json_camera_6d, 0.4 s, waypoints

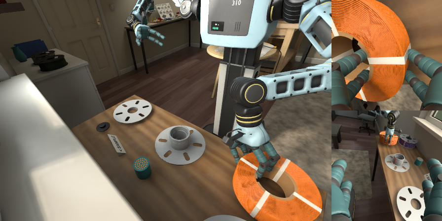R -72 -352 767, 51 70 -51, -82 21 -53, 112, tips 19 -66 131, 19 66 131, -19 66 131, -19 -66 131. L 254 155 444, 25 92 30, -39 -19 90, 51, tips 19 34 130, 19 -33 131, -19 -34 131, -19 34 131. Camera 478, -9 -79 -60
{"right": {"position": [-0.072, -0.352, 0.767], "rotation": [0.260, -0.684, -0.681, -0.822, 0.214, -0.529], "gripper": 0.112, "thumb": [0.019, -0.066, 0.131], "index": [0.019, 0.066, 0.131], "middle": [-0.019, 0.066, 0.131], "ring": [-0.019, -0.066, 0.131]}, "left": {"position": [0.254, 0.155, 0.444], "rotation": [-0.889, 0.338, -0.309, -0.387, -0.191, 0.902], "gripper": 0.051, "thumb": [0.019, 0.034, 0.130], "index": [0.019, -0.033, 0.131], "middle": [-0.019, -0.034, 0.131], "ring": [-0.019, 0.034, 0.131]}}

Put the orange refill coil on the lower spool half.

{"right": {"position": [-0.072, -0.354, 0.769], "rotation": [0.262, -0.686, -0.679, -0.822, 0.210, -0.530], "gripper": 0.112, "thumb": [0.019, -0.066, 0.131], "index": [0.019, 0.066, 0.131], "middle": [-0.019, 0.066, 0.131], "ring": [-0.019, -0.066, 0.131]}, "left": {"position": [0.228, 0.085, 0.454], "rotation": [-0.995, 0.094, 0.033, 0.007, -0.264, 0.964], "gripper": 0.036, "thumb": [0.019, 0.004, 0.121], "index": [0.019, 0.010, 0.112], "middle": [-0.019, 0.010, 0.112], "ring": [-0.019, -0.011, 0.112]}}
